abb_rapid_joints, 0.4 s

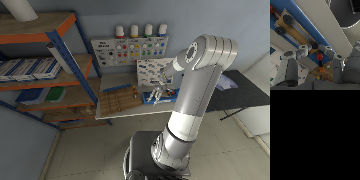R joints 17 29 12 117 -21 40 -151, 534 -60 949, 0 0 -100, -79 61 0, 22, tips 0 -23 176, 30 125 157, 0 22 178, -30 124 157. Torso joints 821. Base. Camera 15 157 1684, 61 1 -79, 2 -100 0
MoveAbsJ [17.4,29.2,12.0,116.7,-20.7,40.4,-151.5], vmax, fine, tool0;
g_MoveTo 21.9;
Set_thumb [0.0,-23.3,175.8];
Set_index [30.3,124.7,156.9];
Set_middle [0.0,21.9,178.3];
Set_ring [-30.3,124.3,157.4];
Set_torso [821.2];
Set_base [0.0,0.0,0.0];

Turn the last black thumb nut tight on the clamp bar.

MoveAbsJ [6.4,28.8,-1.0,116.5,-9.0,40.0,-110.7], vmax, fine, tool0;
g_MoveTo 0.0;
Set_thumb [0.0,-9.3,169.8];
Set_index [30.3,113.1,166.0];
Set_middle [0.0,2.5,170.7];
Set_ring [-30.3,114.2,165.3];
